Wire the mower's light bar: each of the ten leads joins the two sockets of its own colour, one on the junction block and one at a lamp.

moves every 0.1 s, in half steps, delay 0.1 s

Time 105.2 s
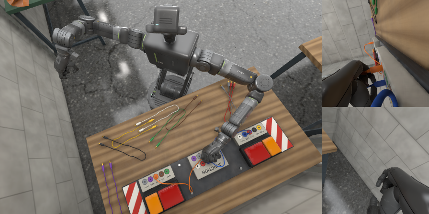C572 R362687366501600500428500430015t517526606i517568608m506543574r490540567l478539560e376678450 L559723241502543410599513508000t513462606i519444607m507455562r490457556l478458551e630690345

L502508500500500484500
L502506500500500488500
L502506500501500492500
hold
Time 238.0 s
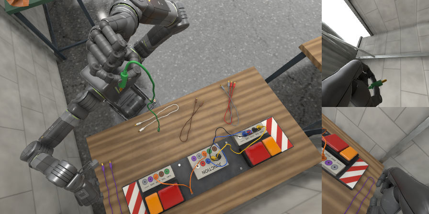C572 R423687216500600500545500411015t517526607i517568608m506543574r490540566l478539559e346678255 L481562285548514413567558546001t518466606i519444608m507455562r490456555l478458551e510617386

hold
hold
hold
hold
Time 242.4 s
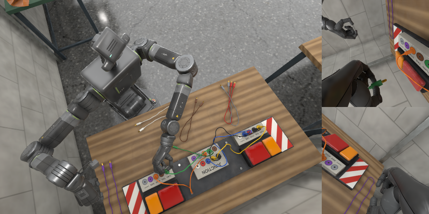C572 R423687216500600500545500411015t517526607i517568608m506543574r490540566l478539559e346678255 L499692231540535415590503544001t518466606i519444608m507455562r490456556l478458551e525659355

L506586487
L505572495
L500560498
L500534502
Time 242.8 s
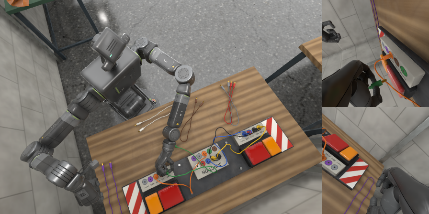C572 R423687216500600500545500411015t517526607i517568608m506543574r490540566l478539559e346678255 L500711228540536416590500543001t518466606i519444608m507455562r490456556l478458551e525674351

hold
hold
hold
hold
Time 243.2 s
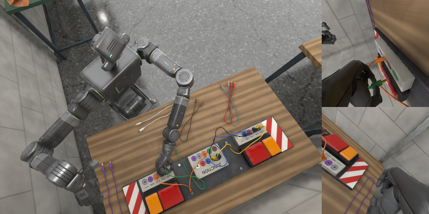C572 R423687216500600500545500411015t517526607i517568608m506543574r490540566l478539559e346678255 L500715227540536416590500543001t518466606i519444608m507455562r490456556l478458551e525679351

L500496502
L498496500
hold
hold
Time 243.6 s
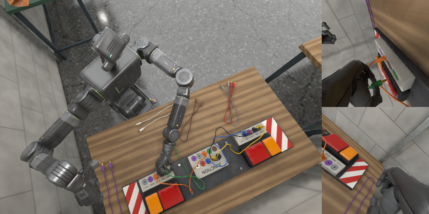C572 R423687216500600500545500411015t517526607i517568608m506543574r490540566l478539559e346678255 L500715227540536416590500543001t518466606i519444608m507455562r490456556l478458551e525678350

hold
L497506506496500499500
L497516506492500497500
L497524506490500497500
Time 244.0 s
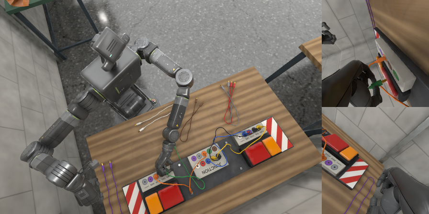C572 R423687216500600500545500411015t517526607i517568608m506543574r490540566l478539559e346678255 L500716227540535415590500543001t518466606i519444608m507455562r490456556l478458551e525680351

L499520506490500497500
L499514506
L499508504
L500502502498500500500
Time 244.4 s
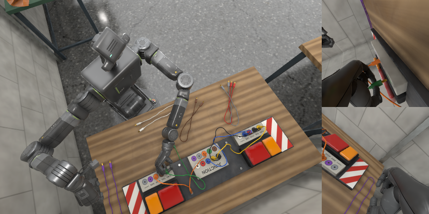C572 R423687216500600500545500411015t517526607i517568608m506543574r490540566l478539559e346678255 L500720228541530414590500543001t518466606i519444608m507455562r490456556l478458551e526692352

hold
hold
hold
L500500502
L500506502
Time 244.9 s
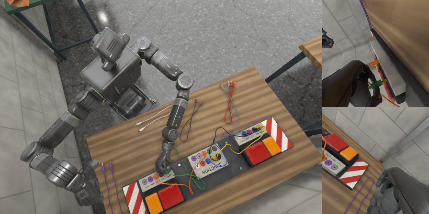C572 R423687216500600500545500411015t517526607i517568608m506543574r490540566l478539559e346678255 L500721228541529414590501543001t518466606i519444608m507455562r490456556l478458551e526693353

L500510502
L500508502
L500504502
hold
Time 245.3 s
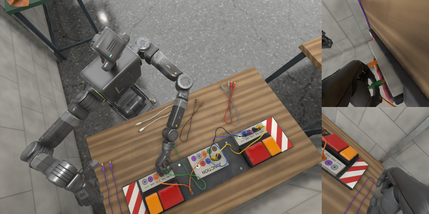C572 R423687216500600500545500411015t517526607i517568608m506543574r490540566l478539559e346678255 L500723227541529414590501543001t518466606i519444608m507455562r490456556l478458551e526695352

Lt501484491i503516489
Lt502482489i504518487
Lt503479487i505520485
Lt503477485i505522482
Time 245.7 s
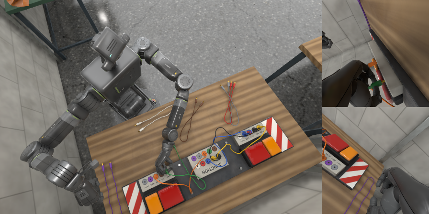C572 R423687216500600500545500411015t517526607i517568608m506543574r490540566l478539559e346678255 L500723227541529413590501543001t518466606i519444608m507455562r490456556l478458551e526695352

L501502504500500502500t504474483i506524480
L499506504497500506500t504473481i507525478
L499512504497500510500
L500514502496500512500
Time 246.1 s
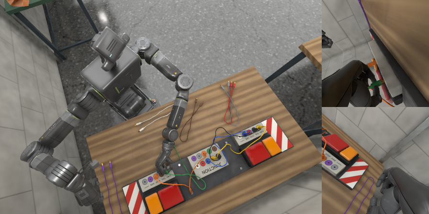C572 R423687216500600500545500411015t517526607i517568608m506543574r490540566l478539559e346678255 L500724228540529413590503543001t518465606i519443608m507455562r490456556l478458551e526698353

L500516502496500514500
L500520502496500514500
L500522502498500512500
L500520502498500512500
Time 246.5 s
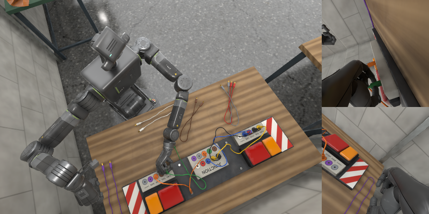C572 R423687216500600500545500411015t517526607i517568608m506543574r490540566l478539559e346678255 L500725228538530412590512543001t516465606i519443608m507455562r490456556l478458551e525702354

L500520502499500510500
L500520500
L500520500i507526479
L500520500504500503500
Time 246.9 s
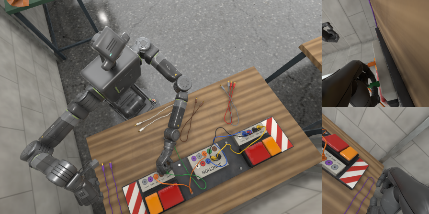C572 R423687217500600500545500411015t517526607i517568608m506543574r490540566l478539559e346678255 L500726228536531412589518542000t514464605i518443608m507455562r490456556l478458551e525704354

L500520500506500503500
L500520500506500503500
L500514502506500497500
L498506502506500487500
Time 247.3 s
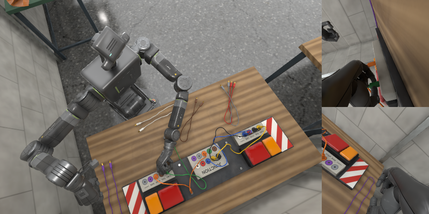C572 R423687216500600500545500411015t517526607i517568608m506543574r490540566l478539559e346678255 L500726228535533412589518542000t513464605i518443608m507455562r490456556l478458551e525702354

L498498502503500476500
L498490502501500474500
L497488504501498478500
L497488504
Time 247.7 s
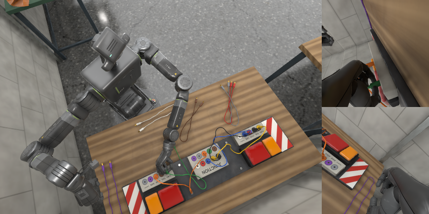C572 R423687216500600500545500411015t517526607i517568608m506543574r490540566l478539559e346678255 L500726228539531413590505543001t516465606i519443608m507455562r490456556l478458551e526698353

L497494504498500500500
L499502504497502508500
L499506504497500508500
L500506502499500506500t503475482i506524481
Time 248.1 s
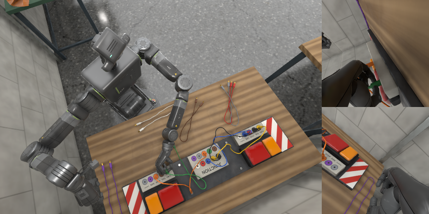C572 R423687216500600500545500411015t517526607i517568608m506543574r490540566l478539559e346678255 L500725227541529413590503543001t517465606i518443608m507455562r490456556l478458551e526698353

Lt503479485i505521484
Lt503477484i505523483
Lt504475482i506525480
Lt503479487i505521485
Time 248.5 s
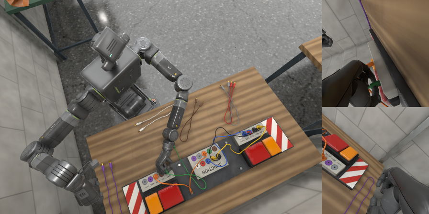C572 R423687216500600500545500411015t517526607i517568608m506543574r490540566l478539559e346678255 L500726228540530413590505543001t516465606i519443608m507455562r490456556l478458551e525699353

Lt501492496i501508496
Lt500501500i500500501
Lt500502500i500499500
Li500499500
L500502502t501502499i500498499
Lt501505500i499494499m500501502r500501501l500501501
Lt501510501i499489499m500501506r500502505
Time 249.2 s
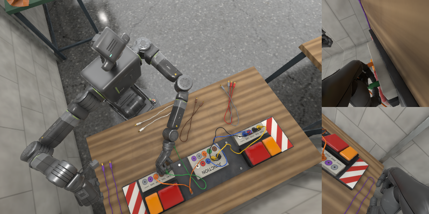C572 R423687216500600500545500411015t517526607i517568608m506543574r490540566l478539559e346678255 L500726227540530413590505543004t516467606i518441608m507455562r490456556l478458551e525700353

Li499492500r500501504l500501504
Lt501503500i500497500m500500506r500502507l501501503
Lt501499500m500500506l501501506
L499486506r500500503l500500503
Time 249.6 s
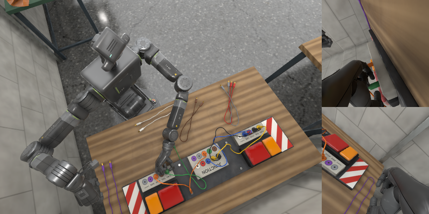C572 R423687216500600500545500411015t517526607i517568608m506543574r490540566l478539559e346678255 L500726228540530413590505543017t517476607i517431608m507456568r490458561l478460554e525700353

L497474510m500500504r500500502l500500503
L494460517r500500502l500500502
L488454529l501501502
L479452550
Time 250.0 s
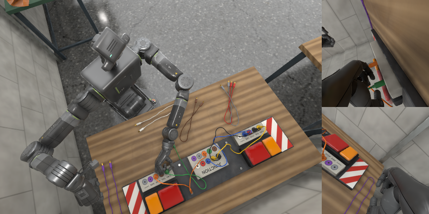C572 R423687216500600500545500411015t517526607i517568608m506543574r490540566l478539559e346678255 L499722229540530413590505543015t517475607i517432608m507456574r490459565l478460558e527697354

L473452563500498500500
L487452549506490503500
L505450523511480506500
L517458506515474508500
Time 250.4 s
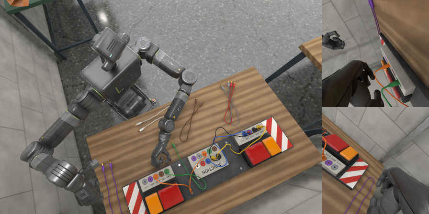C572 R423687216500600500545500411015t517526607i517568608m506543574r490540566l478539559e346678255 L496711239543533416588505547015t517475607i517432608m507456574r490459566l479461559e532694360

L519470507519470511500e490462483
L525476507519468513500e488464480
L525476509516466514500e488468482
L529482510516466514500e486476482
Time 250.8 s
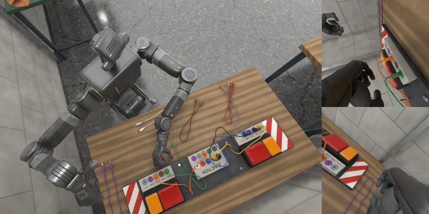C572 R423687216500600500545500411015t517526607i517568608m506543574r490540566l478539559e346678255 L501706241557546432575505566015t517475607i518432608m507456574r490459566l479461559e530687357

L531480510516468514500
L531482510514468516500
L533486510512466518500
L533488510512466518500
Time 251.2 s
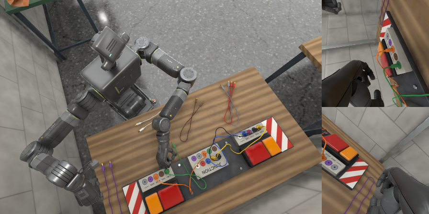C572 R423687216500600500545500411015t517526607i517568608m506543574r490540566l478539559e346678256 L507703243564560452557504582015t517475607i518432608m507456574r490459566l479461559e528683354

L535488511512468518500
L535488511510468519500
L537490511510468519500
L539490511508466519500
